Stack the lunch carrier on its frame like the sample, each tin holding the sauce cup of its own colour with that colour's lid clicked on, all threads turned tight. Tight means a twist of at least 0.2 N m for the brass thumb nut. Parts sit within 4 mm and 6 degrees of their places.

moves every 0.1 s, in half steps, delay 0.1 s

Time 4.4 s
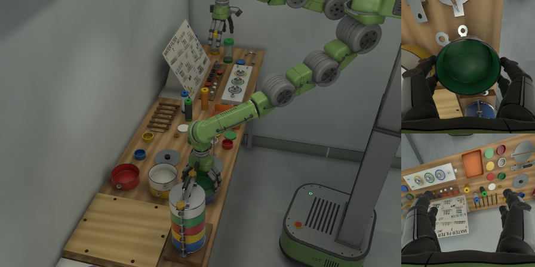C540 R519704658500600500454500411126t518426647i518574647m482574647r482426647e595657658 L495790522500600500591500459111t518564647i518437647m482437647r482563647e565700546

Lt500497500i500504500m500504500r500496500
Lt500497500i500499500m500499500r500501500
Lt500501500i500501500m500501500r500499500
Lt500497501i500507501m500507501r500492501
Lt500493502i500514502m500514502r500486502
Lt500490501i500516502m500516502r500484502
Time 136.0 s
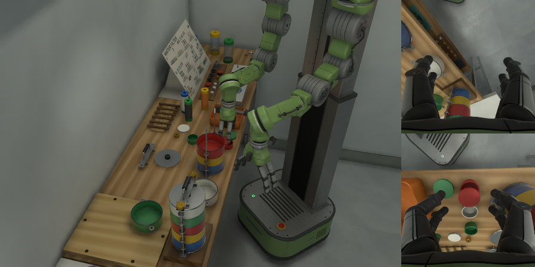C540 R524790597500600500474500403085t518450647i518551647m482551647r482449647e569734660 L543762501500600500564500423126t519574646i518426647m482426646r482574647e597707555

R496498506
hold
R498500505
R498498505
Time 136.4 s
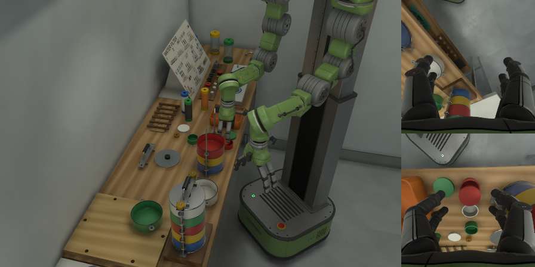C540 R524790598500600500474500403085t518450647i518551647m482551647r482449647e569734660 L543762501500600500564500423126t519574646i518426647m482426646r482574647e597707555

R498498505
hold
R499500503
R497500503
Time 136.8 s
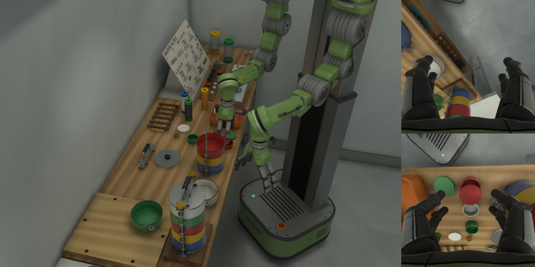C540 R523790598500600500474500403085t518450647i518551647m482551647r482449647e569734660 L543762501500600500564500423126t519574646i518426647m482426646r482574647e597707555

hold
R500498504
hold
hold
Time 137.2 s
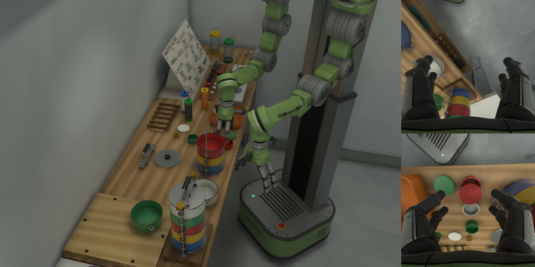C540 R522790599500600500474500403085t518450647i518551647m482551647r482449647e569734660 L543762501500600500564500423126t519574646i518426647m482426646r482574647e597707555

R499500503
hold
hold
R501498502
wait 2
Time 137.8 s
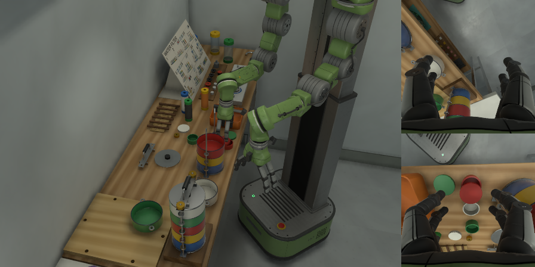C540 R522790599499600500474500403085t518450647i518551647m482551647r482449647e569734660 L543762501500600500564500423126t519574646i518426647m482426646r482574647e597707555

hold
hold
hold
R500500504
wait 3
R503522501t500505500i500496500m500496500r500504500
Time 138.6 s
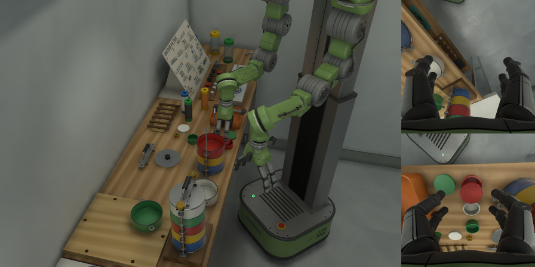C540 R522790599500600500474500403085t518450647i518551647m482551647r482449647e569734660 L543762501500600500564500423126t519574646i518426647m482426646r482574647e597707555

R502544499
R502546499i500496500m500496500r500504500
R501534502i500496500m500495500r500504500
R502518504i500496500r500505500
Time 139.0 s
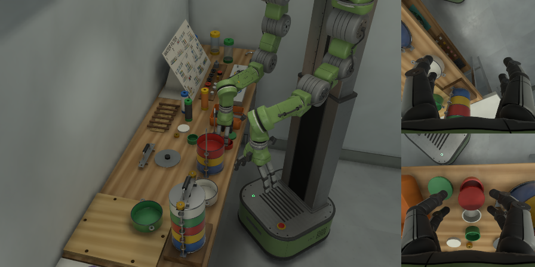C540 R522799599500600500474500403076t518454647i518547647m482546647r482454647e569736660 L542762501500600500564500423126t519574646i518426647m482426646r482574647e597707555

Rt500501500i500496500m500495500
Rt500502500i500495500m500495500r500505500
Rt500503500i500495500m500495500r500505500
Rt500503500i500495500m500495500r500505500
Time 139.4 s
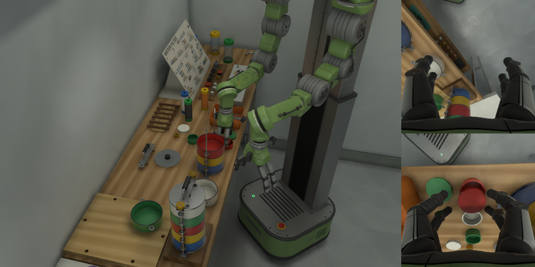C540 R522800599500600500474500403069t518456647i518541647m482541647r482459647e570736661 L543762501500600500564500423126t519574646i518426647m482426646r482574647e597707555

Rt500504500i500495500m500495500r500505500
Rt500505500i500495500m500495500r500505500
Rt500505500i500495500m500495500r500505500
Rt500505500i500495500m500495500r500505500
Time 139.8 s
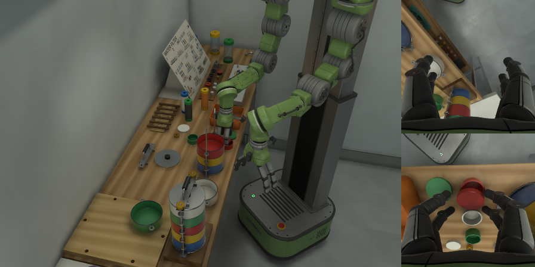C540 R522800599500600500474500403058t518462647i518535647m482535647r482465647e570736661 L543762501500600500564500423126t519574646i518426647m482426646r482574647e597707555

Rt500506500i500495500m500495500r500505500
R501502502t500506500i500494500m500495500r500505500
R501504502t500506500i500494500m500494500r500506500
Rt500506500i500494500m500494500r500506500
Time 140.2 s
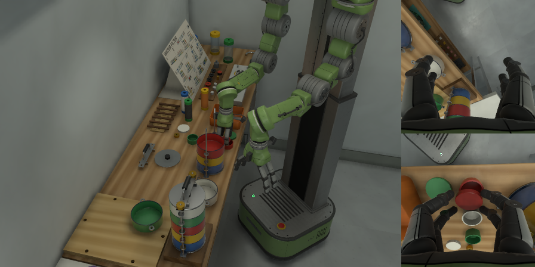C540 R522800599499600500474500403044t518469647i518529647m482529647r482471647e569736661 L543762501500600500564500423126t519574646i518426647m482426646r482574647e597707555

R501502502t500506500i500494500m500494500r500506500
Rt500501500i500494500m500494500r500502500
Rt500501499i500500499m500494499r500500499
Rm500493500r500499500
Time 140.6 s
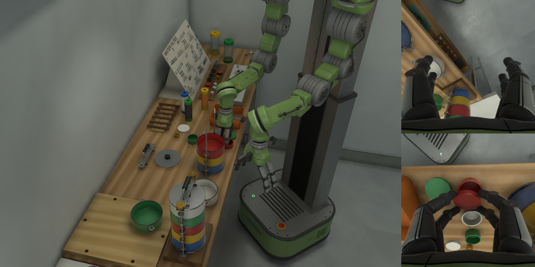C540 R522800599499600500474500403040t519470647i518526647m482525647r482475647e569736661 L543762501500600500564500423126t519574646i518426647m482426646r482574647e597707555

Rm500493499
Rt500501499
Rm500492499
R503496503t500501500i500501501
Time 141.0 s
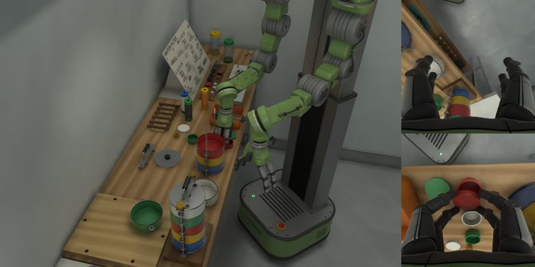C540 R522800599499600500474500403042t519469647i518527646m482523648r482474647e569736661 L543762501500600500564500423126t519574646i518426647m482426646r482574647e597707555

R504474500t500501500
R506452498t500503499i500498500m500495498r500504499
R515450489t500508498i500492498m500491496r500509497
R524462484i500491497r500509497
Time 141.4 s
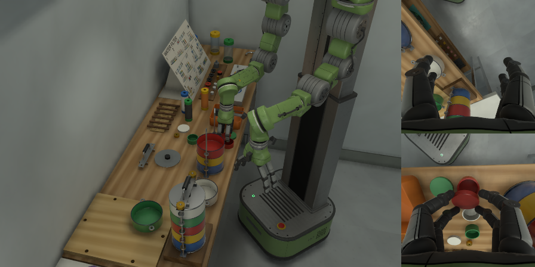C540 R524792598499600500474499403040t519469646i518525646m482521647r482478646e570735660 L542762501500600500564500423126t519574646i518426647m482426646r482574647e597707555

R517480489m500490497
Rt499505499i500499500m500493498r500500501
Ri500501501
hold
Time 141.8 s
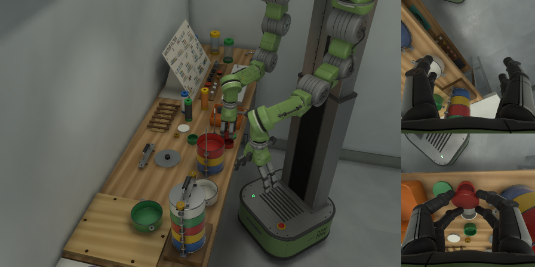C540 R526790596499600500474500403039t519468646i518523646m482521647r482482645e570735660 L543762501500600500564500423126t519574646i518426647m482426646r482574647e597707555

R498500505i500499500
R481498521499490498500i500499500m500494498r500499500
R459498541499476498500
R434500564500462500500
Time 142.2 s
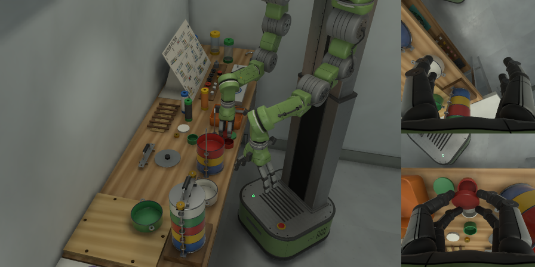C540 R521790600501600500482500402039t518468646i518523646m482522647r482481645e569734661 L543762501500600500564500423126t519574646i518426647m482426646r482574647e597707555

R414502581500452500500
R406510587500446500500m500492497r500501499
R411518582501446502500t500506499i500498499r500502499
R435536562503454501500t500507499i500497499m500491497
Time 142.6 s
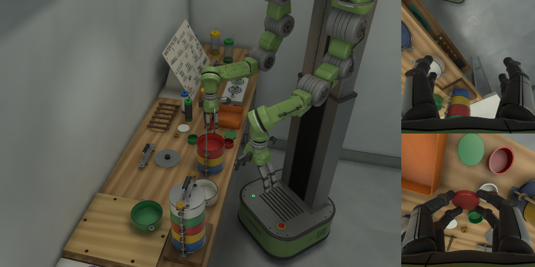C540 R502792618501600499521499402039t518468646i518523646m482522647r482481645e565733662 L542762501500600500564500423126t519574646i518426647m482426646r482574647e597707555

R464550534503464501500i500496499m500490497r500502500
R485546515501478502500
R498532505i500497499
R503516501
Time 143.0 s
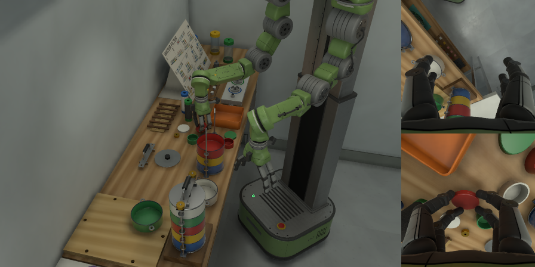C540 R497801622501600500537500407038t519468647i518522646m482521647r482483645e563734661 L542762501500600500564500423126t519574646i518426647m482426646r482574647e597707555

Rt500505499i500501500m500493498r500498500
hold
hold
Rt500503500i500499500m500497499r500500501
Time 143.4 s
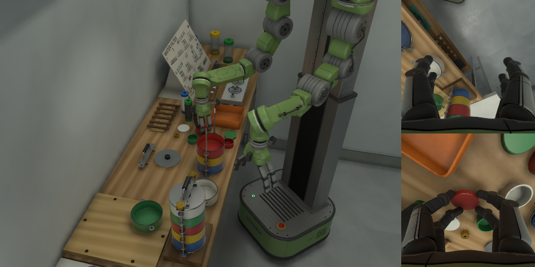C540 R497802622501600500537500407038t519469647i518523646m482521647r482481645e563735662 L543762501500600500564500423126t519574646i518426647m482426646r482574647e597707555

Rt500499500m500501500r500501500
Rt500498500i500501500r500501500
Rt500498500i500502500m500502500r500499500
Rt500497500i500503500m500503500r500497500
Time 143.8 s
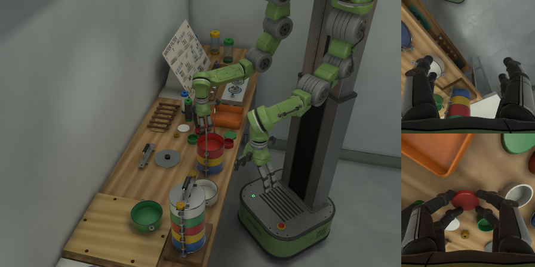C540 R497802622501600500537500407040t519467647i518524646m482522647r482482645e563735662 L543762501500600500564500423126t519574646i518426647m482426646r482574647e597707555

Rt500494500i500509501m500510500r500488501
Rt500489500i500514501m500517500r500481501
Rt499487500i500517501m500518500r500479501
Rt499492500r500485501
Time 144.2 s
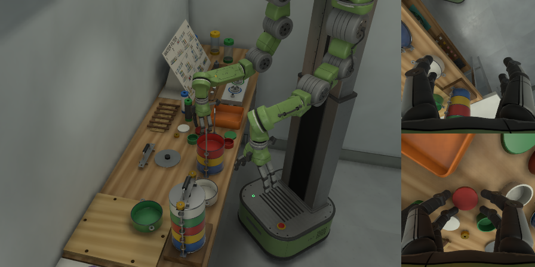C540 R497802622501600500537500407065t519456647i518537647m482538647r482465646e563735662 L542762501500600500564500423126t519574646i518426647m482426646r482574647e597707555

Rt500499500
Rt500503500
Rr500498500
hold
Ri500501500
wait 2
R502500504
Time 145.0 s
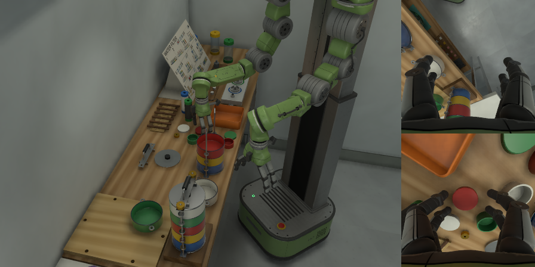C540 R497802622501600500537500407072t518456647i518544647m482543647r482456647e563735662 L542762501500600500564500423126t519574646i518426647m482426646r482574647e597707555

hold
R502500506
R502500506
R503500507
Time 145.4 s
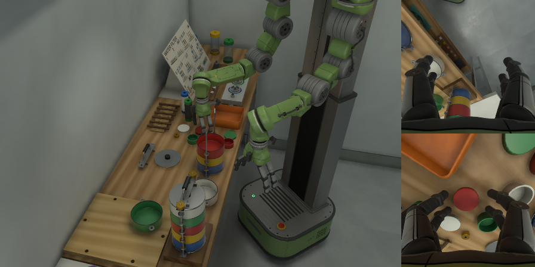C540 R497802623501600500537500407072t518456647i518544647m482543647r482456647e563735662 L542762501500600500564500423126t519574646i518426647m482426646r482574647e597707555

R503500507
R502500506
hold
hold
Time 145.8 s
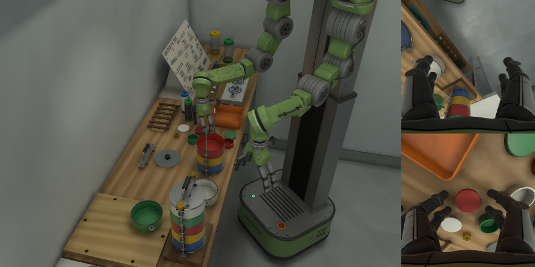C540 R498803624501600500537500407072t518456647i518544647m482543647r482456647e564735662 L543762501500600500564500423126t519574646i518426647m482426646r482574647e597707555

R494514500501498502500t500503500i500498500m500498500r500503500
R488526498t500505500i500495500m500496500r500505500
R493518499t500505500m500495500
R498504501t500505500i500495500m500495500r500505500
